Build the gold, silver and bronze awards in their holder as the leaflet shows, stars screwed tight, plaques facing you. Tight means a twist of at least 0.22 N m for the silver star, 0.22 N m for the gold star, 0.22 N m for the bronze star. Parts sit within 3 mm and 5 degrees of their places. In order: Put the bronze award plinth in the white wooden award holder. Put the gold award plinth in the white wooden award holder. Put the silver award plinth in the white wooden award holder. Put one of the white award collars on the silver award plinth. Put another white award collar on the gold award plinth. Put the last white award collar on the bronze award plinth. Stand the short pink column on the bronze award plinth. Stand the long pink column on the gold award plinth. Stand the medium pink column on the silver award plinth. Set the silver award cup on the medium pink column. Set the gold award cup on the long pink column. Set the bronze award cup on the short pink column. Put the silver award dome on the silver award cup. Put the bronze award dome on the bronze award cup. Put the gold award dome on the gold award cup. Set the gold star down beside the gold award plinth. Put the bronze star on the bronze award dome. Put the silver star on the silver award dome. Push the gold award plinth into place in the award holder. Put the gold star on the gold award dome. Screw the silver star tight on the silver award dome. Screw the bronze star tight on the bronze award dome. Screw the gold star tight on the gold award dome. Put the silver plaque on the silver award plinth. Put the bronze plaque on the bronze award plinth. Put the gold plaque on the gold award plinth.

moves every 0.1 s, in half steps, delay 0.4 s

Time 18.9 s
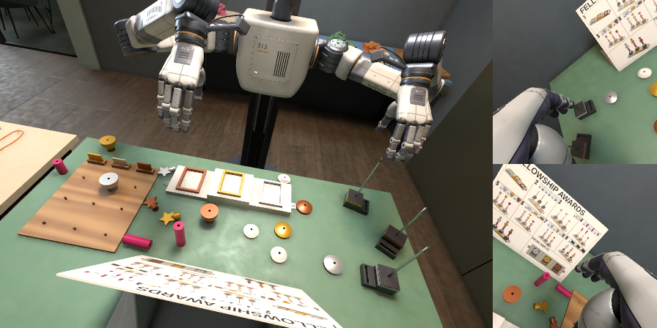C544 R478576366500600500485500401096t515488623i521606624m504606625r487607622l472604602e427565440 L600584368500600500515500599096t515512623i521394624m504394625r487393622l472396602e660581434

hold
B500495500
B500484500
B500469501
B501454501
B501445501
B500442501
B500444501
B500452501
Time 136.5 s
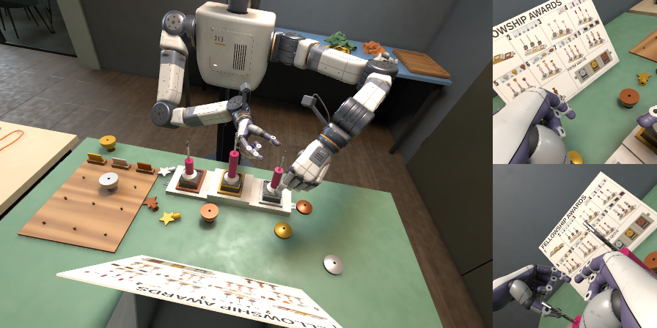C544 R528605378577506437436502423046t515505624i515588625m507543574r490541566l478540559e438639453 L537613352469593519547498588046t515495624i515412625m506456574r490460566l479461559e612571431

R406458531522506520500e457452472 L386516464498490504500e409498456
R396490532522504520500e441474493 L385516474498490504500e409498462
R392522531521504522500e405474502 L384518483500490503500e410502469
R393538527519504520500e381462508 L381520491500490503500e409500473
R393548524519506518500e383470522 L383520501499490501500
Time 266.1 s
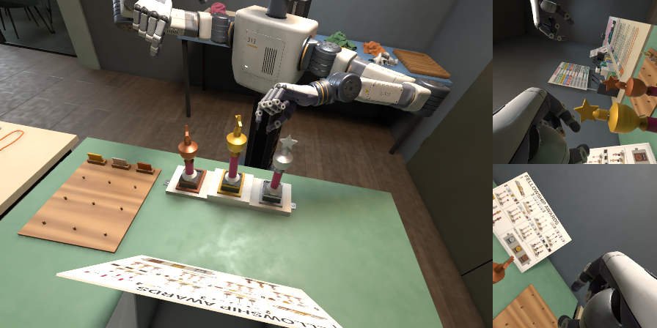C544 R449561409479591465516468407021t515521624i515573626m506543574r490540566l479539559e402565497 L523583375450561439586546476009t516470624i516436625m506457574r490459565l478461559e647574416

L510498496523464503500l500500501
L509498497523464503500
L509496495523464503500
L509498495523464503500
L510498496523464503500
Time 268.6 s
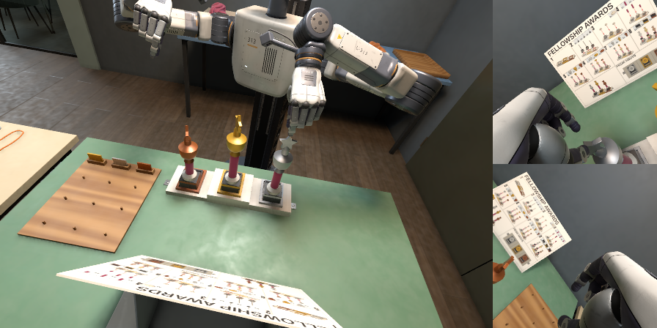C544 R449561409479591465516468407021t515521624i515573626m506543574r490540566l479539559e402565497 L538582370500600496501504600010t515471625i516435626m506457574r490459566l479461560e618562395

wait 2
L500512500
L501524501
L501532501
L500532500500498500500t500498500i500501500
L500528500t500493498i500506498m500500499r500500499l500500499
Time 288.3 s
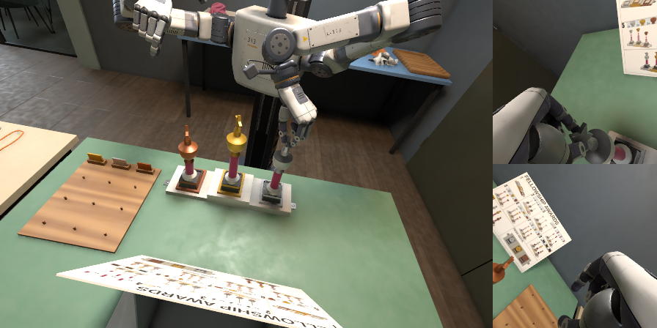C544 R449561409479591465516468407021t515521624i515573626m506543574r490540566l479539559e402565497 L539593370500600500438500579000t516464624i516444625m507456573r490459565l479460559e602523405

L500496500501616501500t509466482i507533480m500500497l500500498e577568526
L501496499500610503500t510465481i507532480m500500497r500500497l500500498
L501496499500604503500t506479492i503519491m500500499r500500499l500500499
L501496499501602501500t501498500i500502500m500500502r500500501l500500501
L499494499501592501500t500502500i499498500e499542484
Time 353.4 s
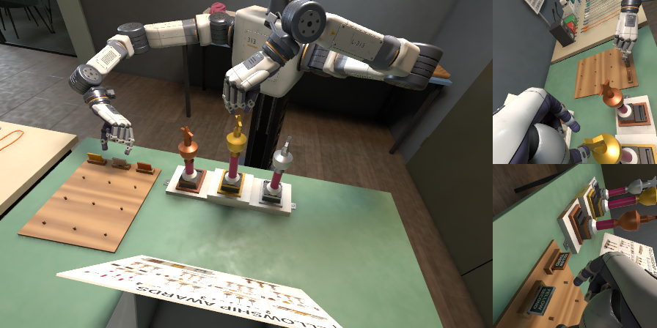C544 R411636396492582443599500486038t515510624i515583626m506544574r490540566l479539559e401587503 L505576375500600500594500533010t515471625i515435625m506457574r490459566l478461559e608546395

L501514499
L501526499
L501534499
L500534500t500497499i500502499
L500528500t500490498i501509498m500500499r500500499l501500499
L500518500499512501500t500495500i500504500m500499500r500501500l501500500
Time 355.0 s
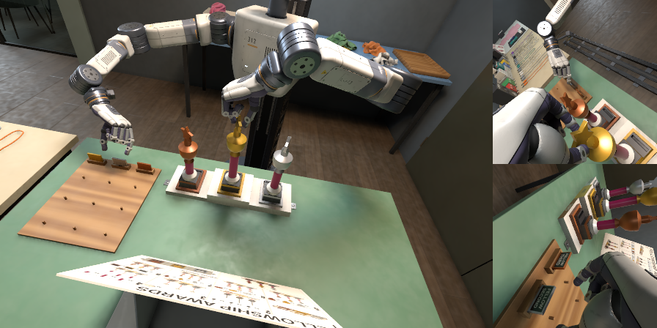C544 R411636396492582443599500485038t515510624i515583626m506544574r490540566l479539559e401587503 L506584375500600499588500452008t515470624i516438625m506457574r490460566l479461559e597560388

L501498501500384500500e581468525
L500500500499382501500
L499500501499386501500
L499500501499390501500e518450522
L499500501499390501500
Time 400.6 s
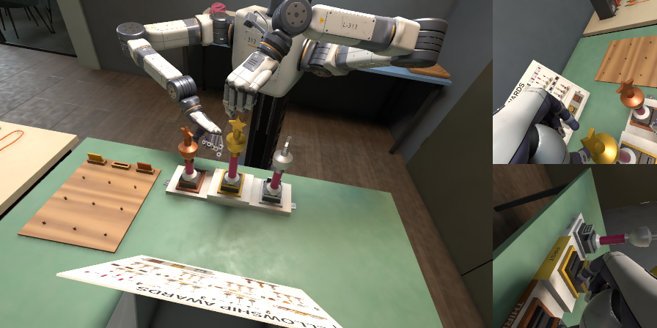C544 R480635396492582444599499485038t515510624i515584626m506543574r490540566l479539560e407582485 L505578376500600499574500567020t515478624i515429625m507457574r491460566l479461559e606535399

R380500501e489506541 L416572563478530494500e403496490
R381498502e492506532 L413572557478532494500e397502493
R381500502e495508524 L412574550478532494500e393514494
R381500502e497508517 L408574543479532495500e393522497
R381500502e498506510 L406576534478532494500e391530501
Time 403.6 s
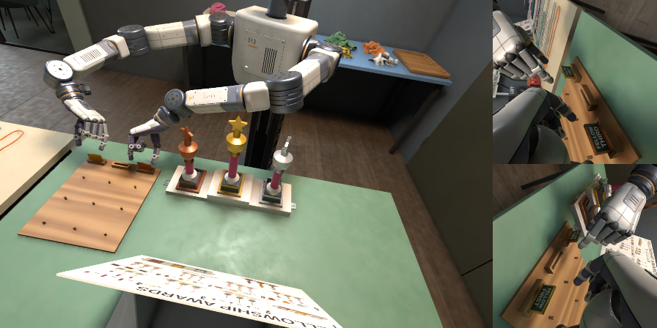C544 R390637399492582443599500486038t515510624i515584626m506543574r490540566l479539560e402587499 L432643392492582444599500486038t515490624i515417625m507457574r491460566l479461560e536575399

Li500505500
Lt500502500i500505500
Lt501500500i500502500
Lt501494499i501506499m500500499r500500499l500500499
Lt501487498i501509498m500500497r500500497l500500497
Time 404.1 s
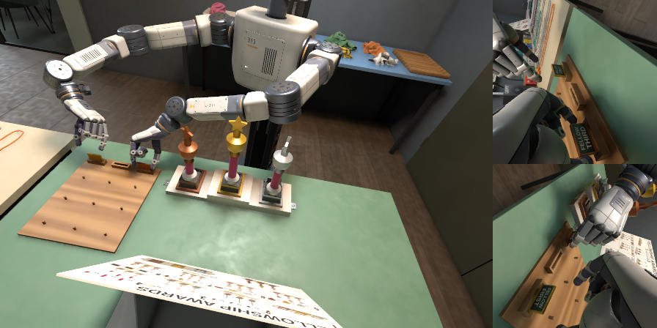C544 R390636399492582443599500486038t515510624i515584626m506543574r490540566l479539560e402587499 L432648392492582444599500486029t515484624i515423625m507457574r491460566l479461559e536582399

Lt501486498i501511498l501500497
Li501511498m500500497r499500497
Lt500486498i501513498m500500497r499500497l501499498
L500498500m500500497l500500498
L500484500m500500497r500500497l500500498
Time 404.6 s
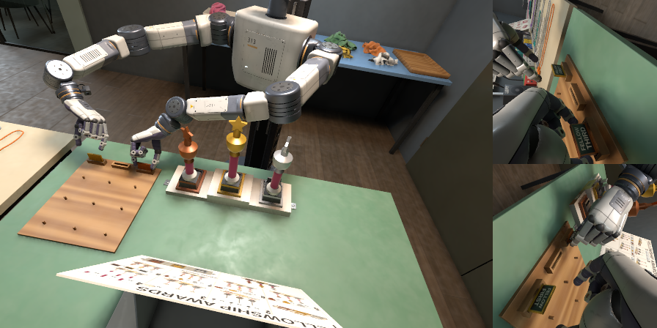C544 R390636399492582443599500486038t515510624i515584626m506543574r490540566l479539560e402587499 L432648392492582444599500486027t515483624i515426625m507457573r491459565l479461558e536582399

L504470502t501487498m500500497l500500498
L524458505m500500497r500499497l500499498
L552460509
L579470514m500499498r500499498l500499498
L597482518e577476463
L607490520m500499498r500499498
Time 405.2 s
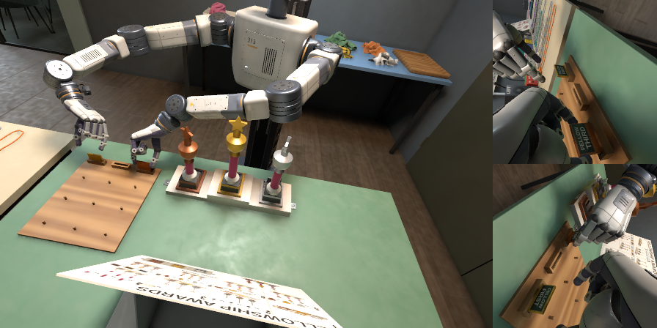C544 R390636399492582443599500486038t515510624i515584626m506543574r490540566l479539560e402587499 L432645392492582443599500486026t515482624i515426625m507457567r490460560l479460554e537580399

L608490519499500499500
L607494520
L604494517
L586500495
L563506471e565492491
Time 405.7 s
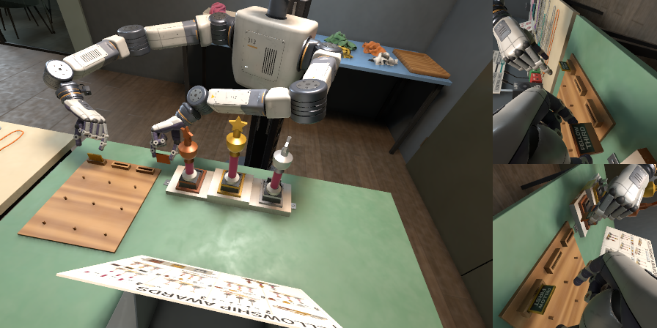C544 R390636399492582443599500486038t515510624i515584626m506543574r490540566l479539560e402588499 L450638396491582443599501486026t515482624i515426625m507456564r490458557l478459552e553574391

L532512461
L511510465
L501508480
hold
hold
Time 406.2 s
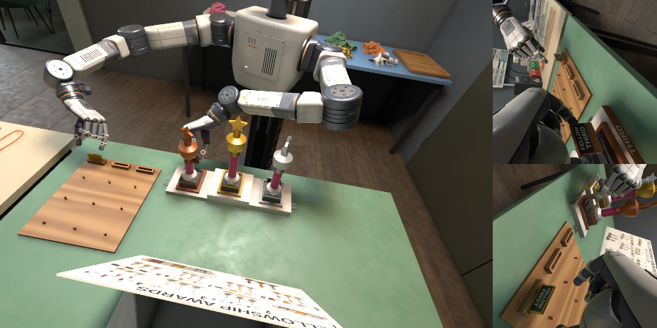C544 R390636399492582443599500486038t515510624i515584626m506543574r490540566l479539560e402587499 L473637396492582443599500486026t515482624i515426625m507455563r490458556l478459551e572573386

L500500500
hold
L499500499
L499502499503502500500
L500504497506504500500
L499504496507504502500
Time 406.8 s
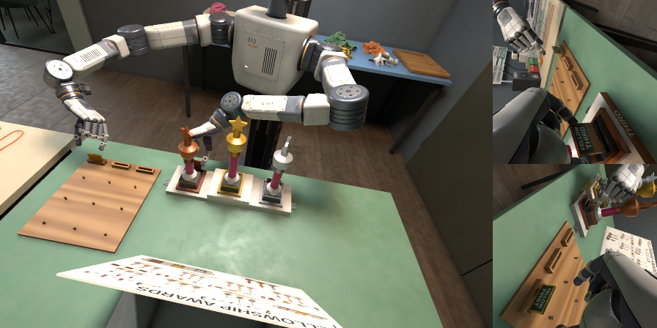C544 R390636399492582443599500486038t515510624i515584626m506543574r490540566l479539560e402587499 L474639392492582443599500486026t515482624i515426625m507455563r490458556l478459551e575573386

L499506496
L499510499503500500500
L500516500
L501518501
L501518501
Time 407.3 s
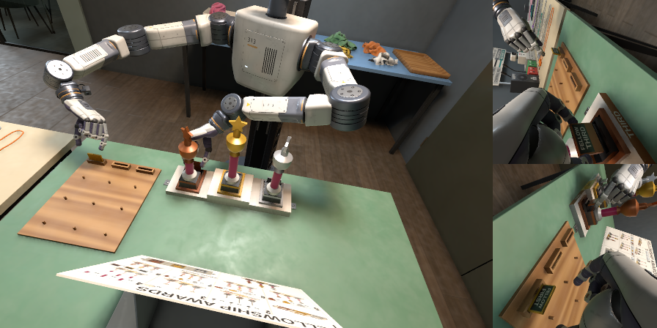C544 R390636399492582443599500486038t515510624i515584626m506543574r490540566l479539560e402587499 L474640391490584446599501484026t515482624i515426625m507455563r490458556l478459551e576573386

L500516500
L500510500
hold
hold
R500512500 Lt500490499i502510498r500499500l500499500
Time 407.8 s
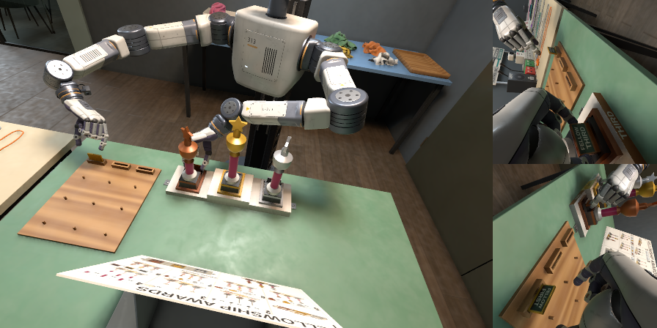C544 R390636399492582443599500486038t515510624i515584626m506543574r490540566l479539560e402587499 L474643391491584446599501484026t515482624i515426625m507455563r490458556l478459551e576576386

R500526500 Lt500497500i501503500
R500542500 Lt500501500i500499500r500501500l500501500
R499546501 Lt500503500i499497500r500501500l500501500
R499542501 Lt500505500i499495500
R500532500t500505500i500497500 L499498501t501508500i500491500m500501505r500500503l500500503
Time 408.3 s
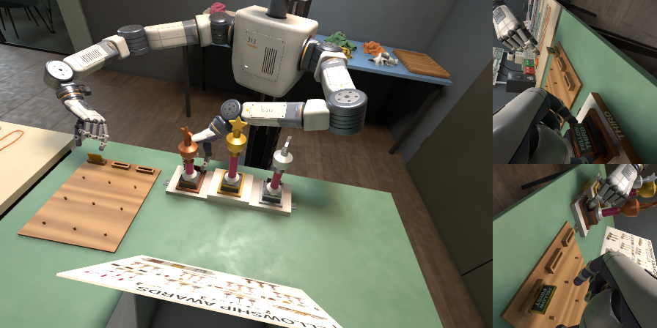C544 R390638399492582443599500486038t515510624i515584626m506543574r490540566l479539560e402588499 L474644391491584446599501484027t514482624i515426625m507455563r490458556l478459551e576577386

R500520500 L501484510t501505500i501493500m500502507r500501504l501501503
R500512500i500497500 L504468524t501502500i501497500m500502507r500501507l501501506
R500506500t500504500i500495500 L509450547501498501500m500500506e496470501
L511438564506492503500m500499504r500500504l501501504e493468501
Rt500503500i500494500 L507414548511484506500m500499503l500500502e494454503
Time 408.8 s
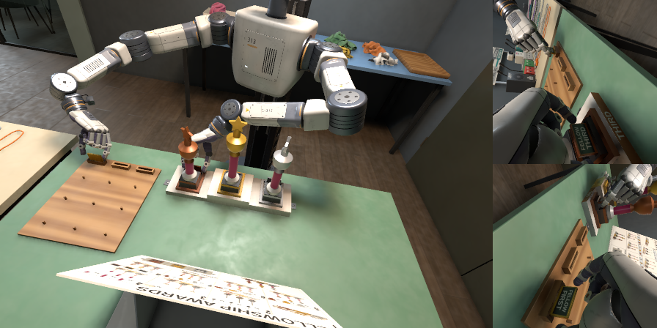C544 R390647399492582443599500486035t515512624i515582626m506543574r490540566l479539560e403592498 L474644391491584446599501484037t515489624i514418626m507456566r490459558l478459553e576577386

Rt500504500i500493500 L501394516518474508500r500500502
Ri500498500 L496376490521470511500l500500501
Rt500501500i501496499 L496378484522468509500
Rt500506499i501491498m500500499r500500499l500500499 L498374483522468509500e511438509
Rt501511498i502486497m500500497r500500497l500500497 L498376483524468511500e508438512
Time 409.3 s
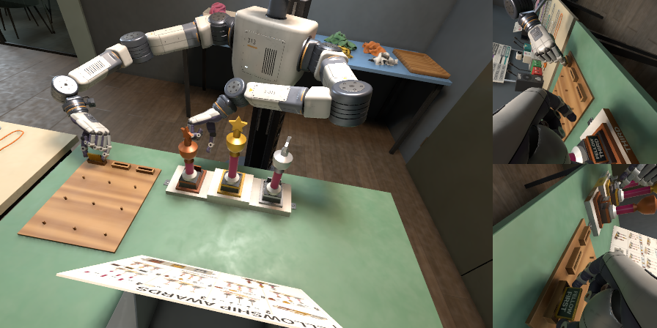C544 R390648399492582443599500486028t515517624i515576626m506543574r490540566l479539560e404593497 L475629402492586450600504491038t515490624i515417626m507457574r490459565l479461559e575570386

Rt501513497i501485497 L498376483522468512500
R499496501t501513498m500500497r500500497l501500497 L496376482521466511500
R500480500m500500497r500500497l501501498 L496376482521466511500
R503460500m500500497r500500497l501501498 L498378483521468511500e495446518
R517434500m500500497r500500497l500500498 L499384484521470511500e494448520
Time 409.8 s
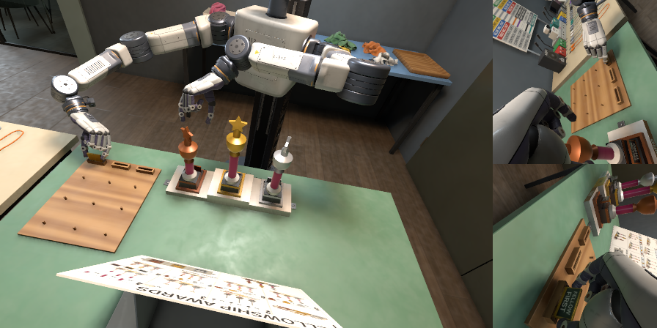C544 R390648399492582443599500486026t515518624i515574625m506543572r490540564l479539558e404593497 L475599399495594466597512519038t515490624i515417626m507457574r490460566l479461559e578556388

R538420500 L499392487520472509500e491452520
R572436498i502487498m500500497r500500497l500500498 L499416490515478508500
R600468499e488478534 L500444492510486505500
R619490498 L500474494
R623496496m500501498r499501499l500501499 L499490496501496501500
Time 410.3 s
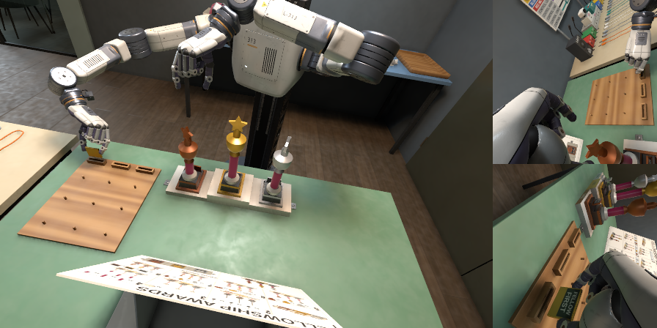C544 R392639399492582443599500486026t515518624i514574625m506543567r491540560l479540554e403590499 L474571395494598481587514547038t515490624i515417626m507457574r490460566l479461559e578543391

R623498496
R623500499 L500500500
R622498498m500501499r500501499l500501499e502490484
R622498498e503486477
R622498498e505484470
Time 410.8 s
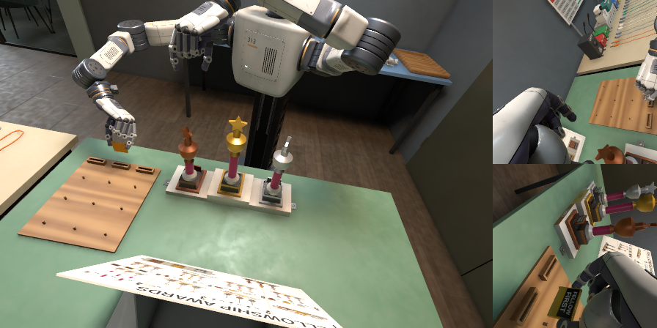C544 R417633398491582443599501486026t515518624i515574625m506544564r490540557l479541552e400585506 L474561394492599487582514555038t515490624i515417626m507457574r490460566l479461559e576538394

R623498496r500502499
R623498496
R622498498
R623498499
R623498499e526482434
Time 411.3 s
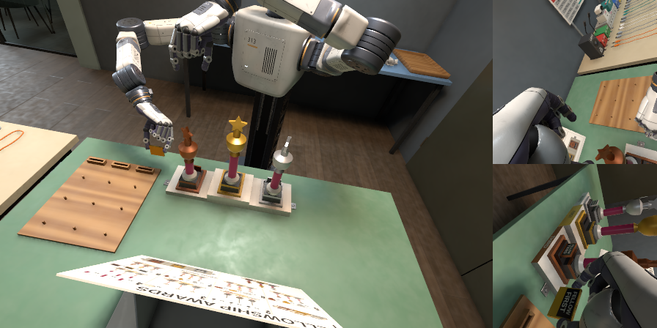C544 R446632397491582443599500486026t515518624i515574625m506545563r490541556l478542551e400583503 L474561394492599487582514555038t515490624i515417626m507457574r490460566l479461559e576538394

R623498496e533480425
R623498496501500499500e539488422
R622500498e546502421
R619496495e553514422
R604504479500500500500e556516425
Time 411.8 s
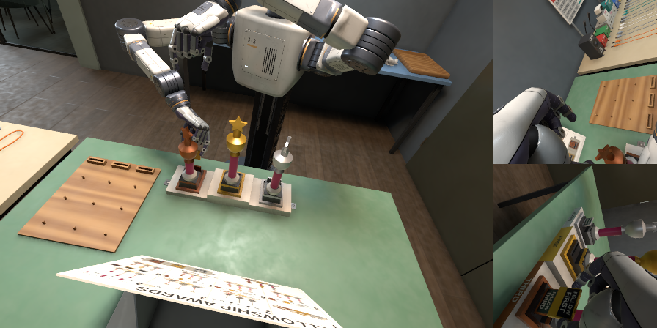C544 R476632396492582443599500486026t515518624i515574625m506545563r490543556l478542551e405580490 L474560394492599487582514555038t515490624i515417626m507457574r490460566l479461559e576538394

R583508463
R547512453
R517512459
R498508474
hold
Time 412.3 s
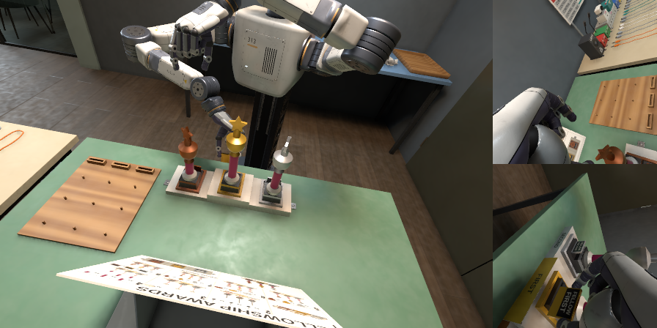C544 R503632393492582443599500486026t515518624i515574625m506545563r490543556l478542551e416580471 L474560394492599487582514555038t515490624i515417626m507457574r490460566l479461559e576538394

hold
hold
hold
R500504500499502501500
R503508500498502504500
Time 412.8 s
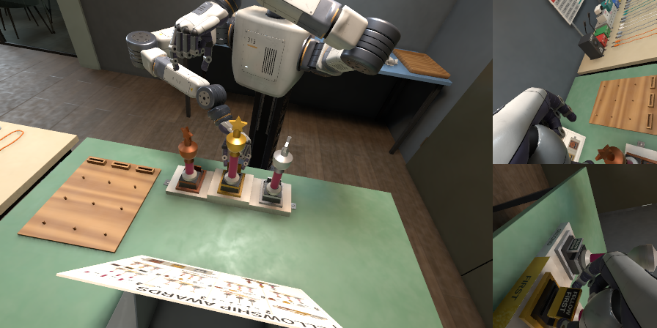C544 R507634387492582443599500486026t515518624i515574625m506545563r490543556l478542551e422582464 L474561394492599487582514555038t515490624i515417626m507457574r490460566l479461559e576538394

R503512500
R503514500
R500518500
R500518500
R500516500
R500512500
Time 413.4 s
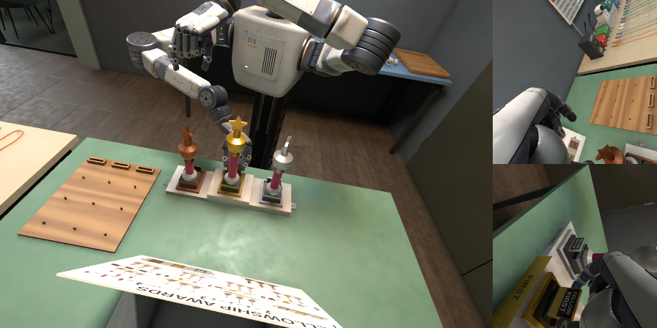C544 R507635387490581443599502485026t515518624i515574625m506545563r490543556l478542551e423583463 L474561394492599487582514555038t515490624i515417626m507457574r490460566l479461559e576538394

R500508500
hold
hold
hold
Rt500507499i501493499
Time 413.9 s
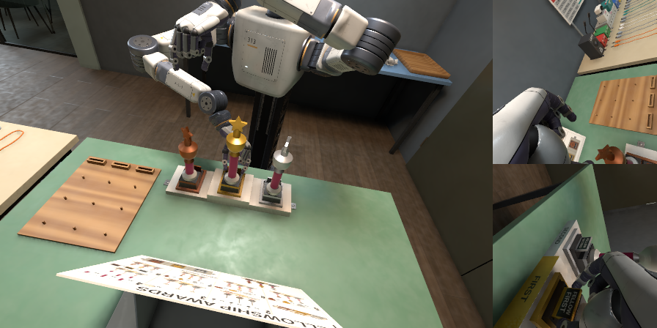C544 R507639387490581443599502485026t515518624i515574625m506545563r490543556l478542551e423585464 L474561394492599487582514555038t515490624i515417626m507457574r490460566l479461559e576538394

Rt499500500i500499500
Rt500498500i500502500
Rt500496500i500504500
Rt500492500i500509500m500499503r500499502l500499501
Rt500494500m500499506r500497503l501497503
Rt500497500i500505500r500498506l500499504
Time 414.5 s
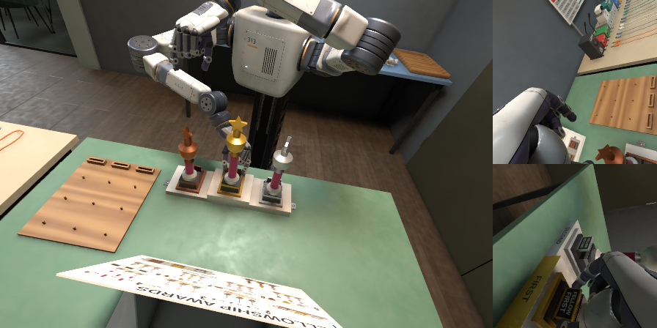C544 R507640387490581443599502485028t515517624i515575626m506545563r490543556l478542551e423586464 L474561394492599487582514555038t515490624i515417626m507457574r490460566l479461559e576538394

Ri500501500m500500506r500499504l500499503
R500492506m500500506
R502480514r500500502l500500503
R494462525500506497500t500489500i500511500
R478448532503516492500r500500502l500501503
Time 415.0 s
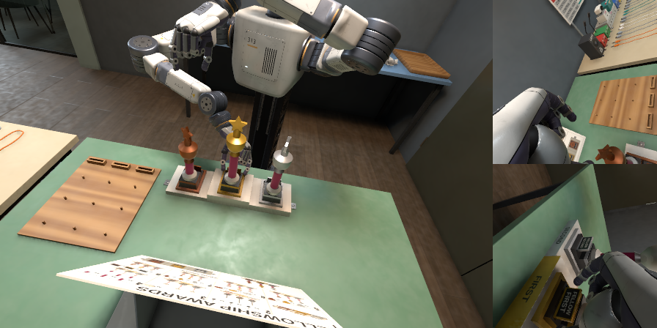C544 R507640387490581443599502485039t515510624i515584626m506544568r490540560l478540554e423586464 L474561394492599487582514555038t515490624i515417626m507457574r490460566l479461559e576538394

R458440537506526486500r500500502l501500502
R445438535509532483500r500500502
R441438534509534483500r500500502
R442438532509534483500l500499501e462476553
R442438532509534483500e463474554
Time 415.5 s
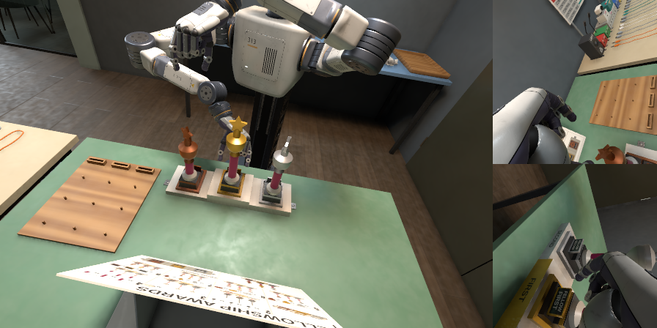C544 R505632392489582444598499479053t515501625i515593626m506544574r490540563l478540558e420584466 L474561394492599487582514555038t515490624i515417626m507457574r490460566l479461559e576538394

R441438534510536482500m500500501e462470558
R440438535510536482500e467474558
R441438534509534483500
R441438534509534483500
R441442534509534483500
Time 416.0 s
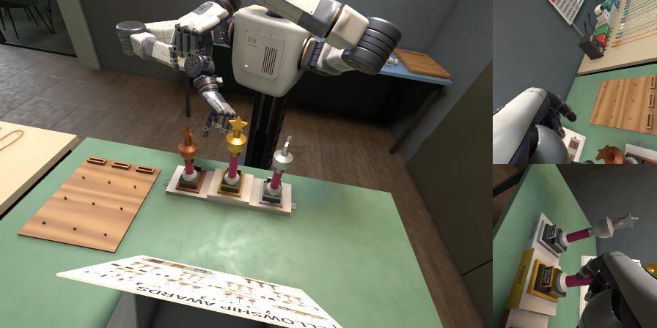C544 R491617400487588454587487452055t515499624i515594626m506544574r490540566l478539560e410579480 L474561394492599487582514555038t515490624i515417626m507457574r490460566l479461559e576538394

R440438532510534482500
R440438532510534482500
R441438534509536483500
R441438534509536483500
R441438534509534483500
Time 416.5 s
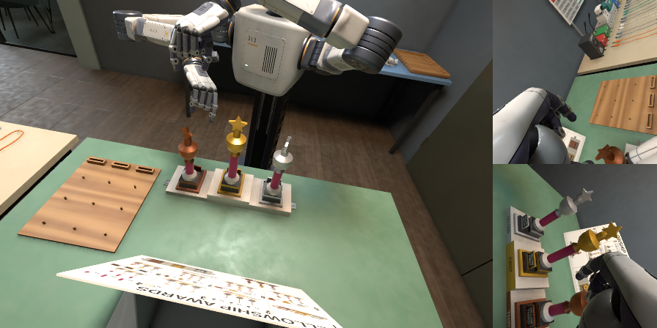C544 R477602409489593464567480428055t515499624i515594626m506544575r490540566l478539560e403573494 L474561394492599487582514555038t515490624i515417626m507457574r490460566l479461559e576538393

R441440534509532483500
R450450528508528485500
R461462520506522489500
R477478511504514493500
R490490504
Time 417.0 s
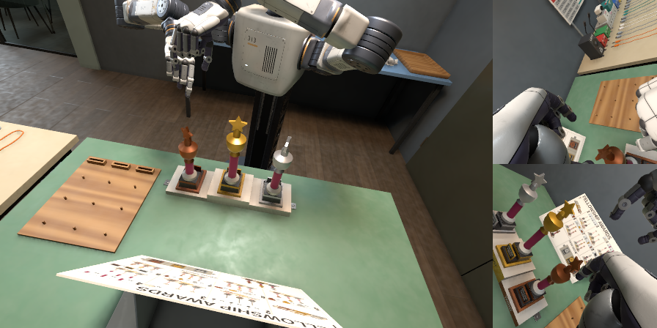C544 R462587418494596474540478411055t515499624i515594626m506544575r490540566l478539560e399568508 L474561394492599487582514555038t515490624i515417626m507457574r490460566l479461559e576538393

hold
R500500500
hold
L503500500t500506500i500494500
L516500502500498500500t500511500i500489500
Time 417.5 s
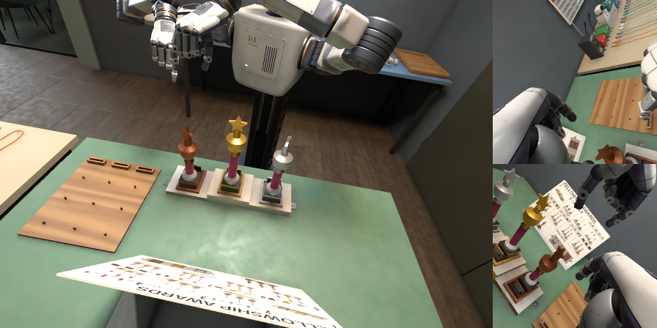C544 R456581422498597478526479406055t515499624i515594626m506544575r490540566l478539560e398565515 L474561394492599487582514555038t515490624i515417626m507457574r490460566l479461559e576538393

L534498504500494500500
L562496507500488500500
L586496510500484500500
L603496513500482500500
L611496513501480499500e589496512
L613496512501480499500e590498517
L611496513501480499500e590502520
